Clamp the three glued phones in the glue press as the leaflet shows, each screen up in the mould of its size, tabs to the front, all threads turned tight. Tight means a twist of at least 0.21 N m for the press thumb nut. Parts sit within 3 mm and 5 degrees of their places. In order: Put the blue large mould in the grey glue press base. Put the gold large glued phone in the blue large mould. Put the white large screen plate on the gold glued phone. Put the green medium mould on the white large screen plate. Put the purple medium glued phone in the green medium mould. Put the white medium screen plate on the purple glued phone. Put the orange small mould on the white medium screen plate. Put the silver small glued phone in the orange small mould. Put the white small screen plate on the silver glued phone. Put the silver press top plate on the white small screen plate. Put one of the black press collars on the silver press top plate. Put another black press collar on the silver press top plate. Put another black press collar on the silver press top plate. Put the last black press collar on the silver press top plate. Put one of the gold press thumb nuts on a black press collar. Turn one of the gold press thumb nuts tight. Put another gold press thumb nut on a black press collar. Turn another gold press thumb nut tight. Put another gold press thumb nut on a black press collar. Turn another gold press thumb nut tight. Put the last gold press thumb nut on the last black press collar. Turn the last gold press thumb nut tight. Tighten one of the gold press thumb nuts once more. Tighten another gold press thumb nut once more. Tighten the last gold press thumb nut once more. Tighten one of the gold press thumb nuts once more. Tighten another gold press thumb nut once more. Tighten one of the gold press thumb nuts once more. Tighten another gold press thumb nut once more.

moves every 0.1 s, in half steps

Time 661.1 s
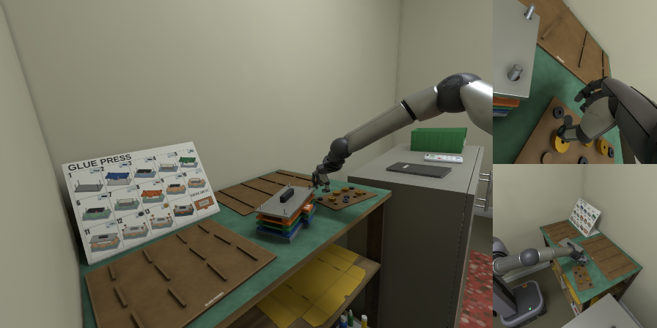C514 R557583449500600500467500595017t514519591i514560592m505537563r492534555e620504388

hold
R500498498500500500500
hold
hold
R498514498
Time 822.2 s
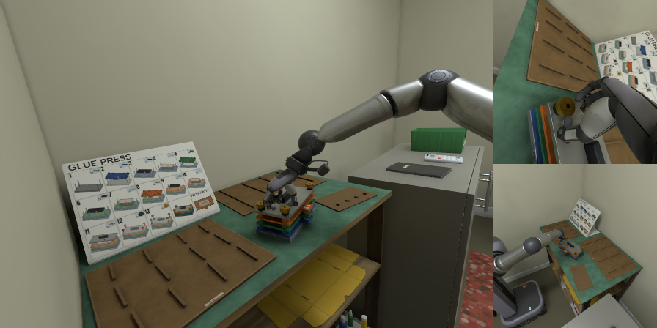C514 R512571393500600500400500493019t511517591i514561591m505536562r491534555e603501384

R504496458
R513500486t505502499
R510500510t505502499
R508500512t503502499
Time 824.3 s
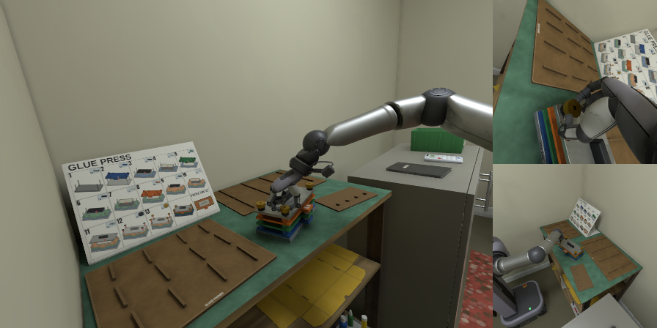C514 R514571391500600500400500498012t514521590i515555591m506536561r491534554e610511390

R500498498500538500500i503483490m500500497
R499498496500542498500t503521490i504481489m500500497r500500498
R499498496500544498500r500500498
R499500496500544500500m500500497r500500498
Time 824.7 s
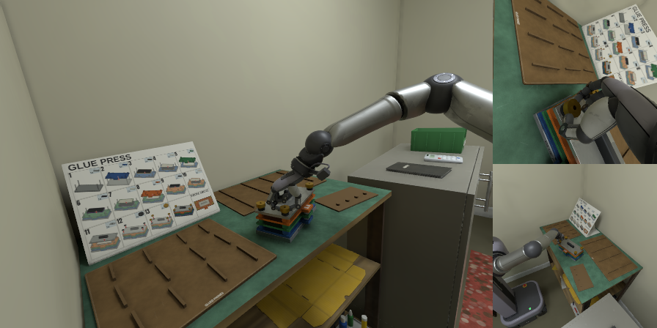C514 R514571391501600500402501522012t513522591i514556591m506537557r491534551e607502385

R498500498502546500500r500500498
R500500498502546500500
R498500498500546500500m500500498r500501498e471464458
R498498498500546500500
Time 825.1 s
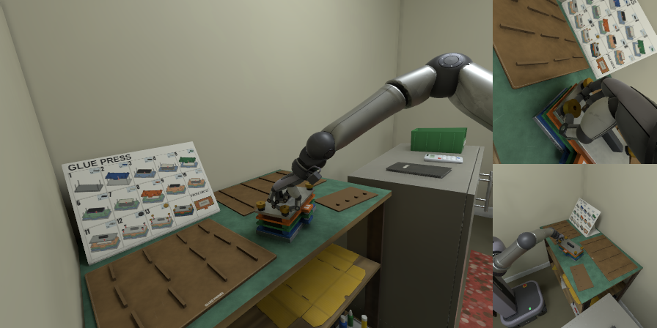C514 R514571391500600500412500548011t513522591i514556592m506537555r491534549e602494377

R498498498500546500500
R498498498502546500500m500501499r500501498
R498498498502546500500
R500498498500546500500e469488470
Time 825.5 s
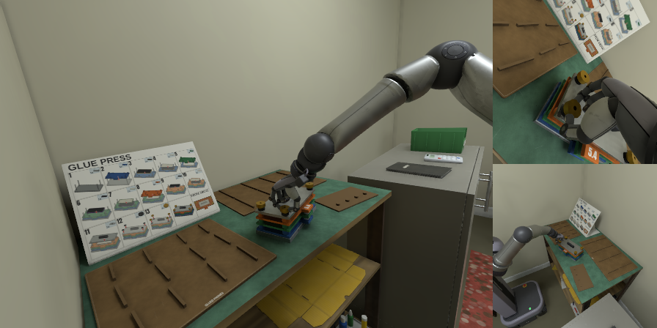C514 R514571390500600500429500570012t512522591i514556592m506537553r491536547e597489370

R500498498500546500500
R500498498500544500500
R500498498500534500500
R500498498500524500500
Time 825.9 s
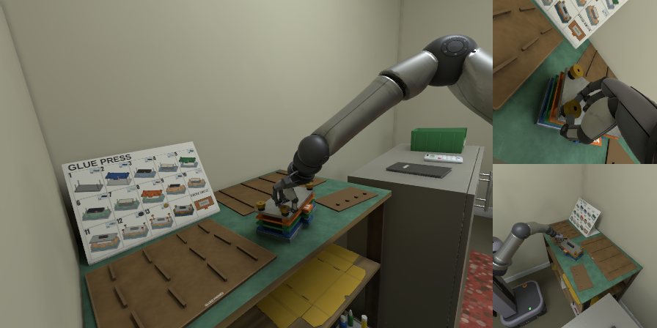C514 R514571390500600500449500586012t511522591i514556592m506537553r491536547e592488366

R500498498500518500500
R500498498500516500500
R500498498500516500500
R500498498500516500500
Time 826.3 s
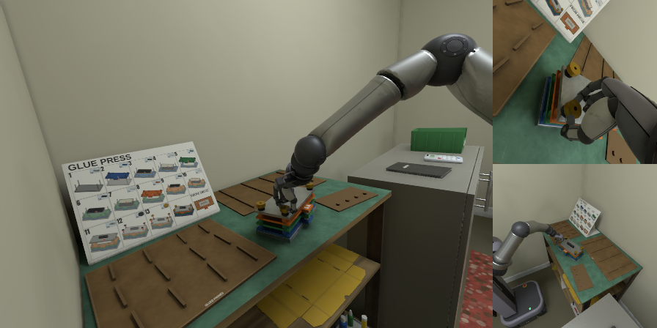C514 R514571390500600500458500591012t511522591i514556592m506537553r491536547e590488364

R500498498500516500500e491504496
R500498498500516500500t507520489m500500499
R500498498500516500500
R500498498500516500500
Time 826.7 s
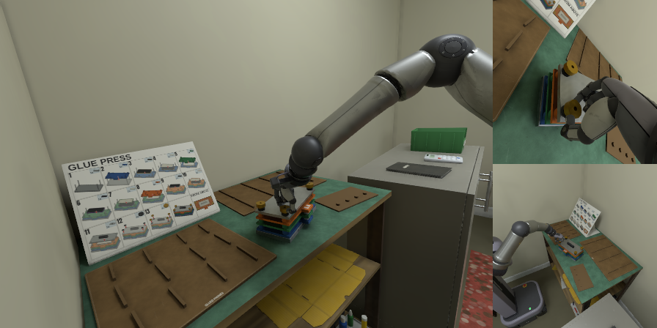C514 R514571390500600500467500594012t511522591i514556592m506538553r491536547e588489363

R500498498500496500500
hold
hold
hold
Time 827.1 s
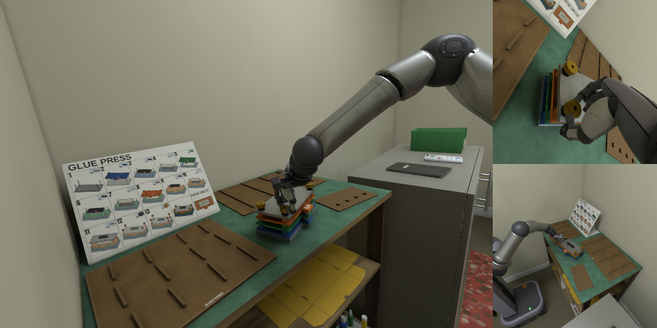C514 R514571390500600500465500594012t512522591i514556592m506537552r491536547e588488363

hold
Rt504511495i502489495
Rt499500500i500499500
Rt500498500i500501500
Rt500497500i500503500
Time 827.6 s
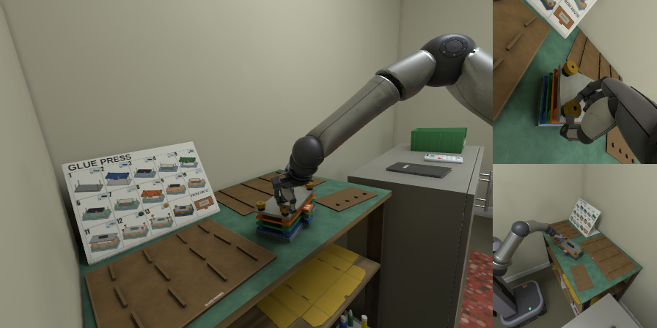C514 R514571390500600500465500594012t512522591i514556592m506537552r491536547e588488363

Rt500496500i500504500
Rt499496500i499504500
R500500498t500497500m500500502r500499502
Rt501499500m500500505r500499504
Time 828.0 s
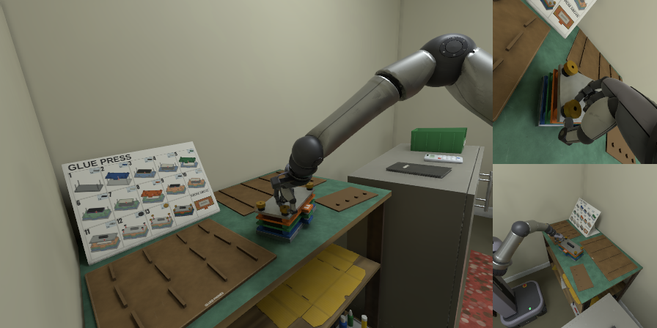C514 R514571390500600500465500594019t511517591i514561592m506537552r491536547e588488363

Rt502500500m500499507r500498505
Rm500499506r500499505
R500488498m500500505r500499505
R500470500
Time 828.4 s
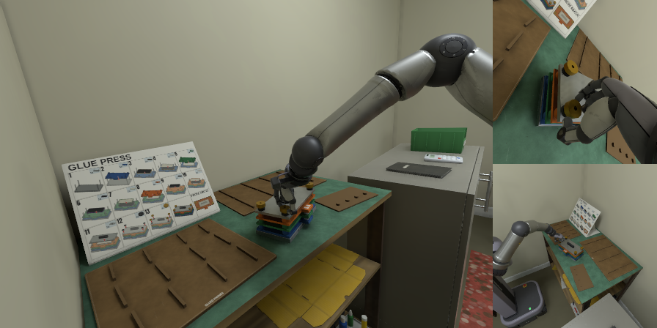C514 R514571390500600500465500594019t513517591i514561592m506536560r491534553e588488363

R486458508500484500500
R463458524500458500500
R442470540500432500500t501500499
R425484551500416500500e510568579
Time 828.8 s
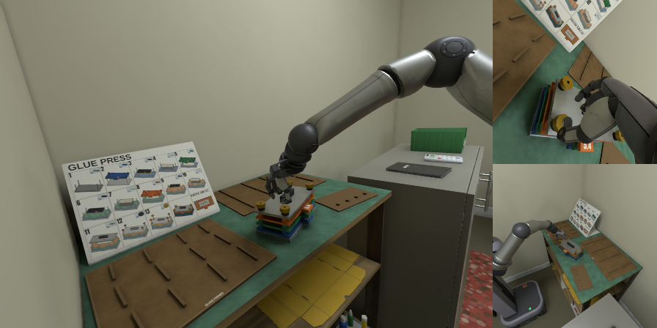C514 R509564393500600499446501584020t513517591i514561592m506537562r491534555e591490367

R432502550502420500500
R450522540502440502500
R471534523502464502500
R486538508
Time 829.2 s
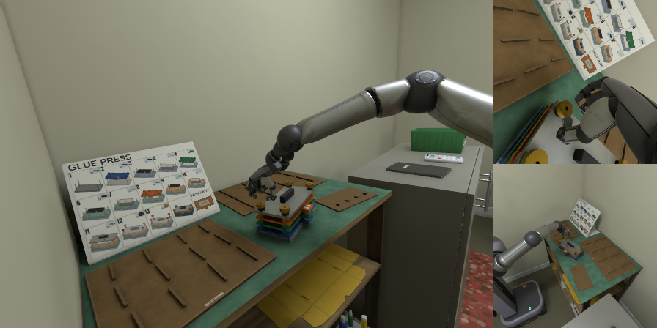C514 R499566401500600500418500557020t514517590i514561592m506537562r491534555e590502378

R496532499500494500500
hold
hold
R500500498
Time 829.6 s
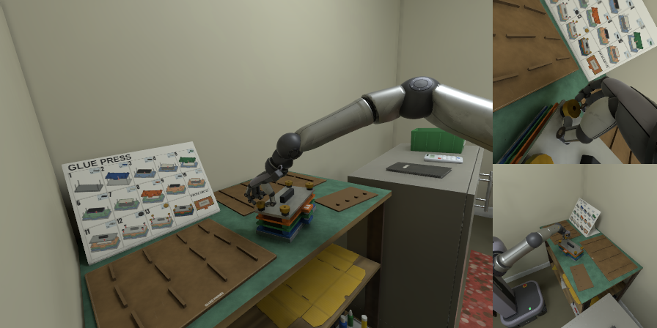C514 R499571401500600500416500555020t514517590i514561592m506537562r491534555e590504379

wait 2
R500500498500502500500t501505501i501494500
R500500498500504500500
hold
Rt499498499i500499499
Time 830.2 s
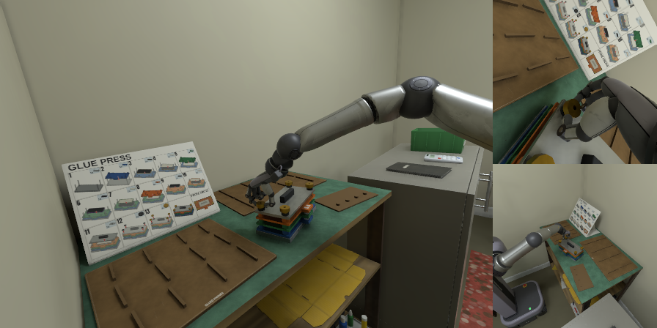C514 R499571401500600500417500556015t514520591i514557592m506537562r491534555e589504379

R498500498502508500500t500506497i501492496m500500499r500500499
R498500498502516500500t501514494i503485492m500500497r500500498
R500498498502522500500t502520492i504481489
R501496496500526500500i504483490m500500497r500500498
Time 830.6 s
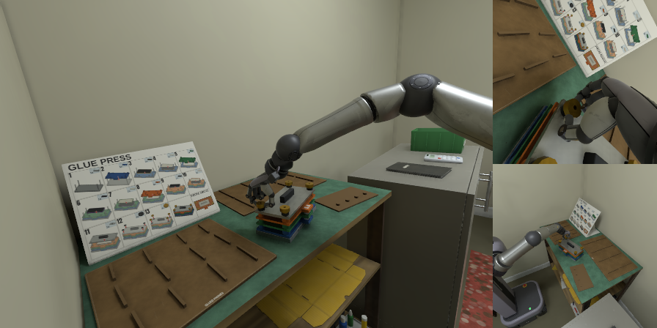C514 R499571402500600500422500562012t513521590i515555591m506537559r491534554e588503377

R499496496500528500500t503520492i503481490m500500497r500500498
R499496496500530500500i504482490r500500498e483494481
R499496496500530500500m500500497r500500498
R499496496502528500500
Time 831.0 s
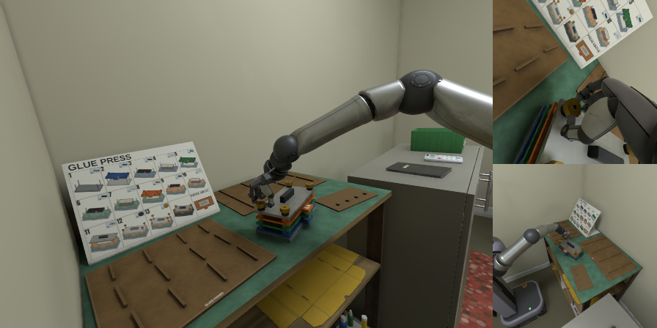C514 R499571401500600500432500573011t511522590i515554591m506537557r491534552e585501373

R497496495502528500500t507519491m500500498r500500498
R497496495502528500500m500500498r500501498
R497496495500530500500
R497496495500528500500
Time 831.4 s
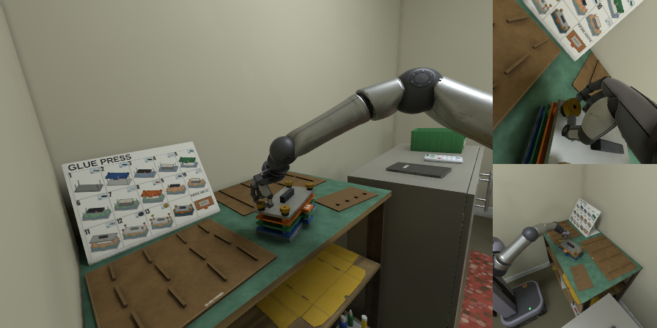C514 R499571401500600500447500585010t510523590i515554591m506537554r491534549e582500370

R497496495500524500500m500501499r500501498
R494496497502518500500
R494496497502512500500
R494496497500510500500t510519490r500501499
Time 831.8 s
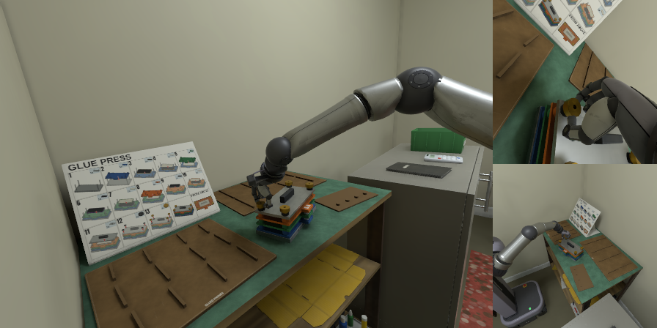C514 R499571401500600500457500590010t509523590i515554591m506538553r491535547e579501368

R496496497500510500500
R496496497500512500500
R494496497500512500500
R494496497500512500500
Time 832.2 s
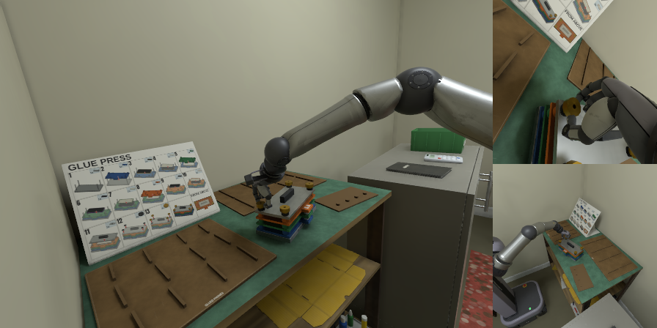C514 R499571401500600500463500593010t510524590i515554591m506538553r491536547e578501367

R494496497502510500500
R492496497502510500500
R492496497500510500500
R492496497500510500500
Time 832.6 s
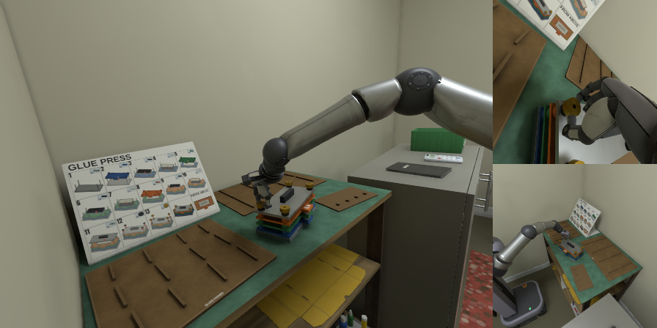C514 R500571401500600500468500595010t509524590i515554591m506538553r491536547e577501366

R492496497500512500500
R492496497500512500500t511519490i504482491
R492496497500512500500
R492496497500510500500
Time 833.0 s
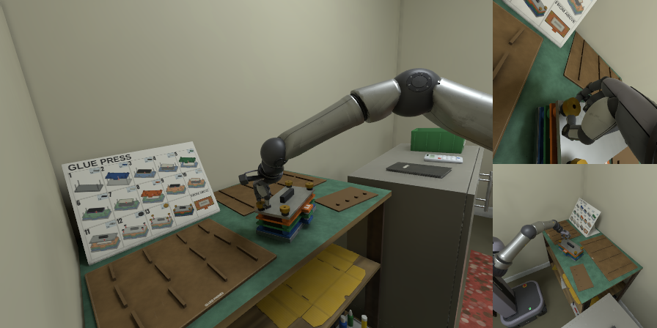C514 R499571401500600500473500596010t510523590i514554592m506538553r491536547e576501365

R494498499502510498500e492508499
R496498499500512500500
R496498499500518500500
R496498497500522500500
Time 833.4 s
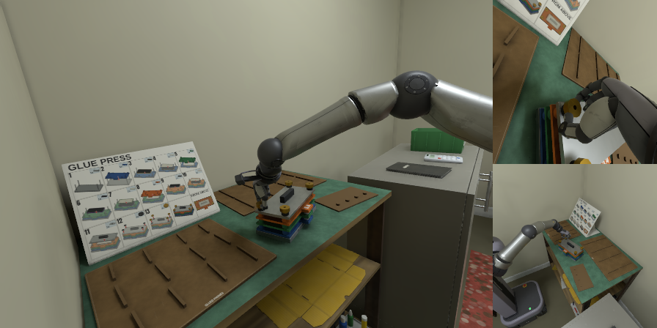C514 R499571401500600500480500598011t515523591i514555592m506538553r491536547e575503364

R496498499500520500500
R498498500500518500500
R498498500500514500500
R498498500500512500500
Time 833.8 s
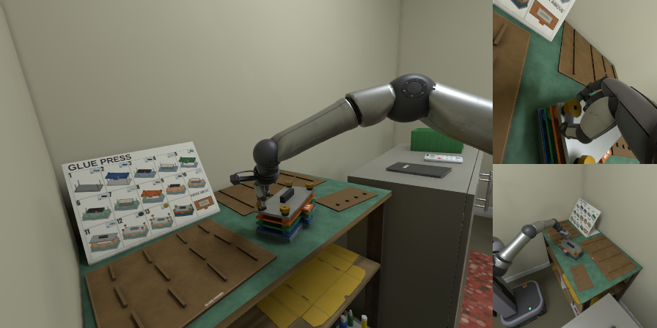C514 R499571401500600500490500600011t514523591i514555592m506538553r491536547e573504363

R498498500500512500500
R498498500500512500500
R498498500500512500500
R498498500500512498500
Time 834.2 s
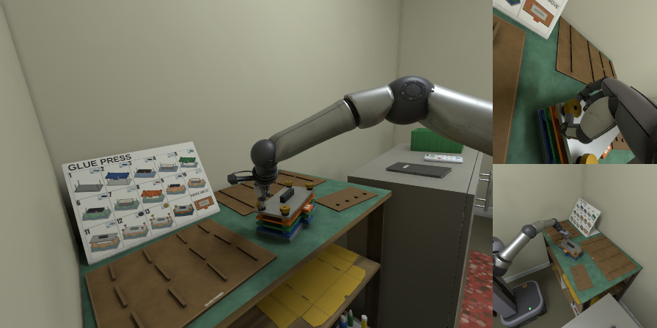C514 R499571401500600500496500600011t514523591i514555592m506538553r491536547e571505362

R498498500500510498500
R498498500500510500500
R498498500500512500500
R500500500500500500500
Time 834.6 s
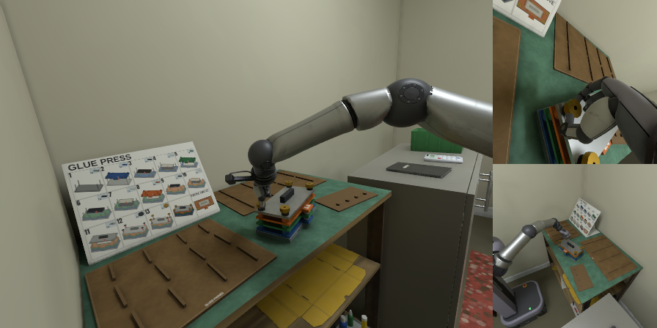C514 R499571401500600501502499600011t513523591i514555592m506538553r491536547e570506361

hold
hold
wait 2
Rt507518492i504483490
Rt503508497i501492497
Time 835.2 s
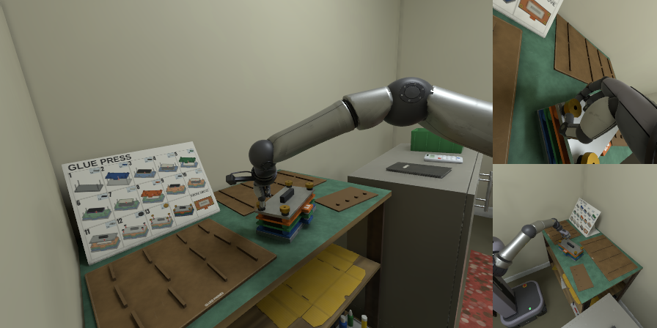C514 R499571401500600501499499600011t514523591i514555592m506538553r491536547e571505361

Rt500499500i500500501
Rt500498500i500502500
Rt500497500i499503500
Rt500496500i499503499
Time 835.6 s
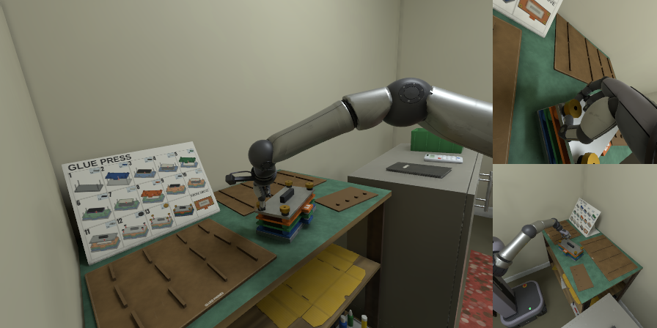C514 R499571401500600501500499600015t513520591i514557592m506538553r491536547e571506361

Rt500495499i499506499m500499503r500499503
Rt501496499i500504499m500500505r500498505
Rt501499500m500500505r500498506
Rt501501500m500500505r500499505
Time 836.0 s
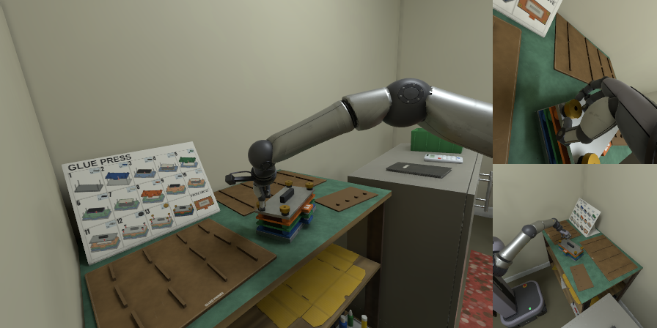C514 R499571401500600501500499600021t513516590i514562591m506538558r491534552e570506361

Rm500499504r500500504
Rm500499504
R500496498
R500482498
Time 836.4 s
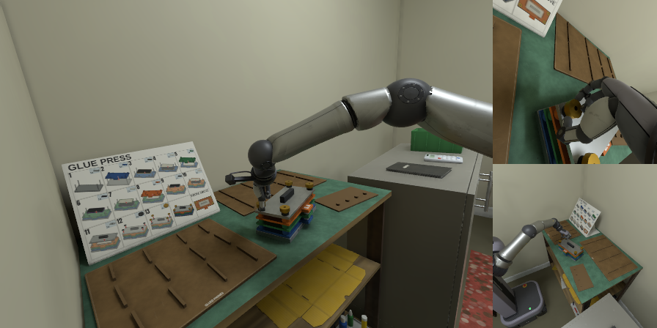C514 R499571401500600501500499600020t514517590i514562591m506537562r491534555e570506361

R504462501500498500500
R527454517500484500500
R559462541500466500500
R588476561500450500500e609438559
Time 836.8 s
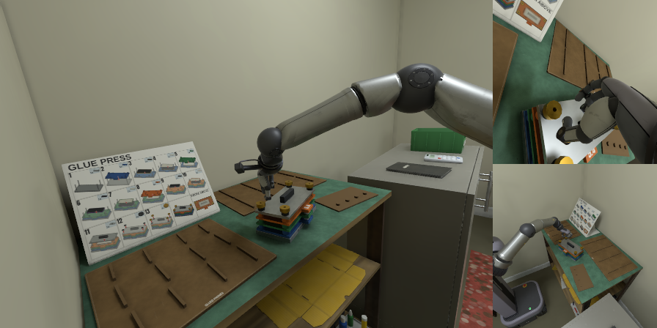C514 R505564406500600501488499599020t514517590i514562591m506537562r491534555e576500363

R603488570498444500500e628450568
R607496571498440500500e636470570
R607498569498440500500e638488568
R607500571500438500500e640510567
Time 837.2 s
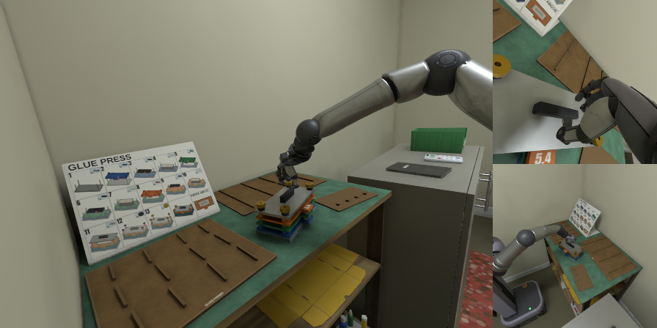C514 R524564419500600500453500588020t514517590i514562591m506537562r491534555e599493376

R607500571500438500500e641530563
R598508567500444500500e626546554
R585516556500452500500e604554544
R556528539500468500500e566548530
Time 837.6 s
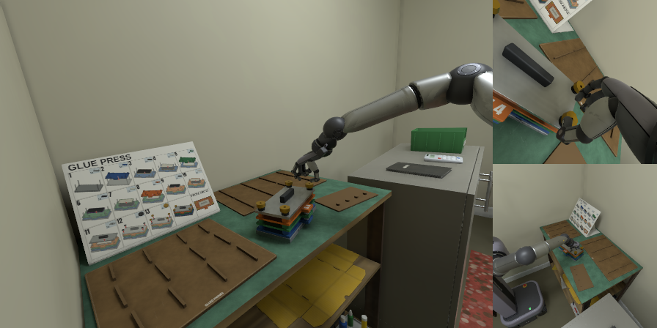C514 R540566430500600500427500568020t514517590i514562591m506537562r491534555e622499386

R529536520
R509530504500494498500
R500518498
hold
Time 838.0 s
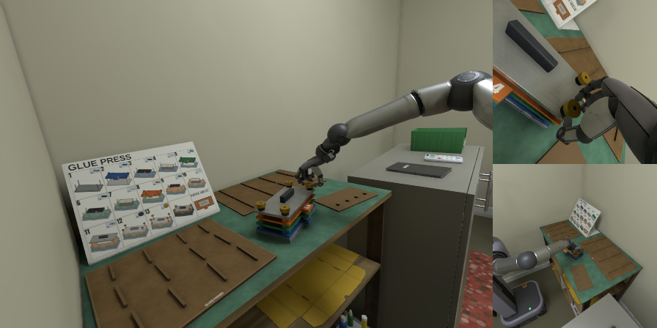C514 R542571432500600500423501564020t514517590i514562591m506537562r491534555e626504388

hold
hold
R500498500500502500500t500505500i500495500
R500498500500504500500
Ri500495500
